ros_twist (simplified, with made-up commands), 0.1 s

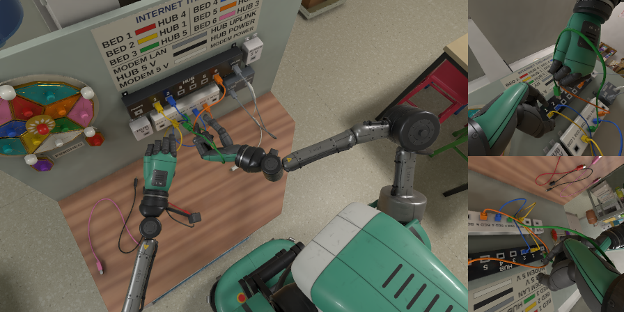R 570 64 401, 98 3 22, 13 71 -69, 10, tips 15 29 125, 15 65 126, 6 43 74, -10 40 66, -21 39 60. L 579 158 359, 76 -46 -46, -29 40 -87, 18, tips 14 -24 125, 15 -69 125, 6 -44 74, -10 -40 66, -22 -39 60. Base. Camera 237 261 1099, 28 -29 -92, -55 -83 9

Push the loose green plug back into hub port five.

right_twist: {linear: {x: 0.000, y: 0.000, z: 0.000}, angular: {x: 0.00, y: 0.00, z: 0.00}}
right_gripper: {position: 0.010}
right_thumb: {thumb_x: 0.000, thumb_y: 0.000, thumb_z: 0.000}
right_index: {index_x: 0.000, index_y: 0.000, index_z: 0.000}
right_middle: {middle_x: 0.000, middle_y: 0.000, middle_z: 0.000}
right_ring: {ring_x: 0.000, ring_y: 0.000, ring_z: 0.000}
right_little: {little_x: 0.000, little_y: 0.000, little_z: 0.000}
left_twist: {linear: {x: -0.001, y: -0.031, z: 0.019}, angular: {x: -0.95, y: 0.38, z: 0.12}}
left_gripper: {position: 0.018}
left_thumb: {thumb_x: 0.000, thumb_y: 0.000, thumb_z: 0.000}
left_index: {index_x: 0.000, index_y: 0.000, index_z: 0.000}
left_middle: {middle_x: 0.000, middle_y: 0.000, middle_z: 0.000}
left_ring: {ring_x: 0.000, ring_y: 0.000, ring_z: 0.000}
left_little: {little_x: 0.000, little_y: 0.000, little_z: 0.000}
cmd_vel: {linear: {x: 0.000, y: 0.000}, angular: {z: 0.00}}
